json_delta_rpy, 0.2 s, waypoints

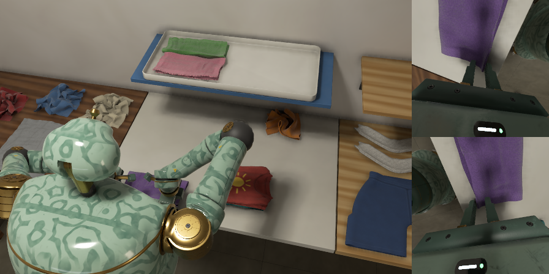R 358 -68 33, 20 6 -98, 98 -2 20, 22. L 357 146 32, 27 1 -96, -96 -1 -27, 22. Base. Camera -325 -414 1217, 64 19 -74, 24 -97 -4

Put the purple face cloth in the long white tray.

{"right": {"position": {"x": -11.1, "y": -0.2, "z": 1.8}, "rotation": {"roll": -1.7, "pitch": 4.8, "yaw": -0.1}}, "left": {"position": {"x": -12.6, "y": 0.7, "z": 2.9}, "rotation": {"roll": -0.1, "pitch": 7.0, "yaw": 0.0}}, "base": {"forward": 0.1, "left": 0.0, "turn_left": 0.0}}
